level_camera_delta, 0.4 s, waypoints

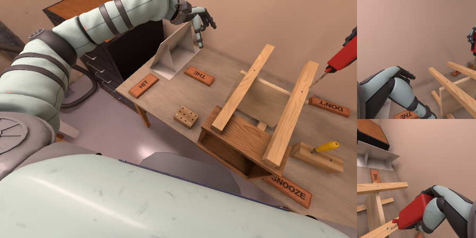R 480 259 350, -8 100 3, 11 -2 99, 30, tips -11 20 99, 18 59 105, 6 67 105. L 99 301 473, 57 79 -22, -53 15 -84, 60, tips 13 10 103, 13 -88 104, 5 -36 62. Base. Head 15 62. Camera 1489, -1 89 45, 100 1 0

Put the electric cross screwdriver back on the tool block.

R499498499500500500485t517532491i500481493m499485496 L500500500t500500500i500499500m501500500 B500500500
